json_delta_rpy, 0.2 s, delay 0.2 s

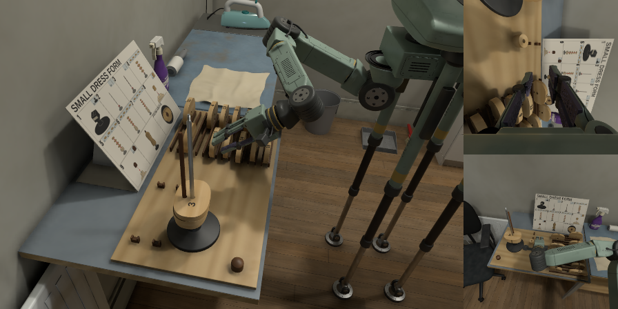R 701 319 155, 81 1 -58, 58 -5 81, 30. Base. Camera 643 1059 756, 3 -76 -65, -100 -8 4

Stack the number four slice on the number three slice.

{"arm": {"position": {"x": 9.5, "y": -42.4, "z": -1.3}, "rotation": {"roll": 0.5, "pitch": 8.2, "yaw": -0.2}}}
